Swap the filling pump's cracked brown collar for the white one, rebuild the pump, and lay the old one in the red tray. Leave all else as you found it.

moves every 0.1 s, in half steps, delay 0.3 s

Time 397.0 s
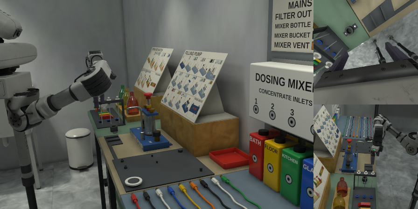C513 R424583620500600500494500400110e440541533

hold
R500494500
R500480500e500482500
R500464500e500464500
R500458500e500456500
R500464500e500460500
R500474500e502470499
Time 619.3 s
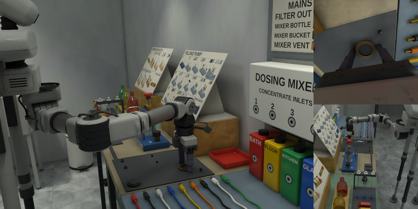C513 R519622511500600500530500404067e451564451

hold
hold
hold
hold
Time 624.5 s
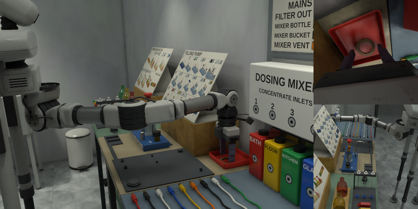C513 R559618521500600500520500402067e476562486

R445418482500500500540
R425436476501500502540
R411450472501500502540
R402460469501500502530
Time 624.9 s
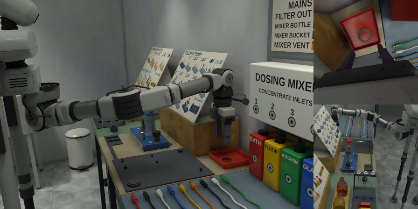C513 R554599520501600500520500402067e474553483

R395466468e438490422
R395466468499500503500
R400468470
R409470471e432470448
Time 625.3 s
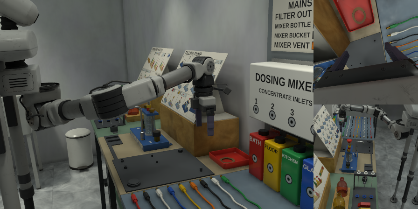C513 R534588514501600500520500402107e462546466

R426478478e437460461
R448484485e455472476
R471492491
R488498496
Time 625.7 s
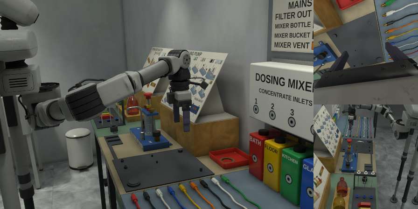C513 R514581508501600500520499402110e448542453

hold
hold
hold
hold
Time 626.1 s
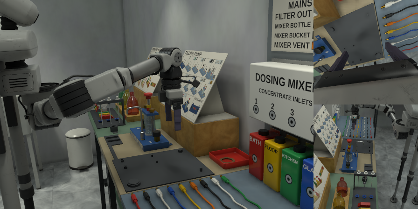C513 R509579506500600500520500402110e442539449

hold
hold
hold
hold
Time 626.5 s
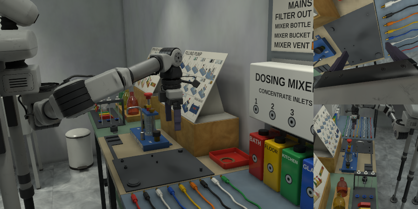C513 R509579506500600500520500402110e442539449

hold
hold
hold
hold
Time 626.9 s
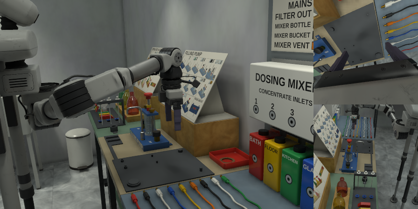C513 R509579506500600500520500402110e442539449

hold
hold
hold
hold
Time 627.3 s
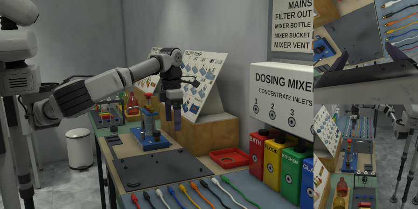C513 R509579506500600500520500402110e442539449

hold
hold
hold
hold
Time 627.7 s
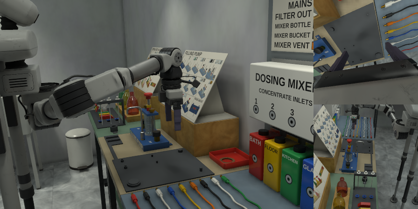C513 R509579506500600500520500402110e442539449

done
